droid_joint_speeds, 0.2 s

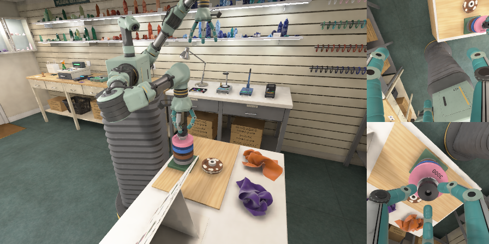R joints 79 76 -67 125 -131 128 104, 360 -386 213, 0 0 -100, 19 98 0, 45, tips 0 -31 146, 28 12 146, -26 15 146. L joints 141 -5 -109 45 -95 144 -95, 453 -31 557, 0 0 -100, 0 -100 0, 142, tips 0 82 147, 71 -41 147, -71 -41 147. Torso joints 475. Base. Camera 439 -1125 604, -9 89 -44, 100 8 -3

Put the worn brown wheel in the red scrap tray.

[0.37, -0.30, -0.16, -0.60, -0.21, 0.36, -0.63, 0.48, 0.000, -0.047, 0.005, 0.037, 0.028, 0.005, -0.038, 0.027, 0.005, -0.01, -0.01, -0.02, -0.03, 0.00, 0.01, -0.03, 0.00, 0.000, 0.000, 0.000, 0.000, 0.000, 0.000, 0.000, 0.000, 0.000, 0.000, 0.000, 0.000, 0.00]
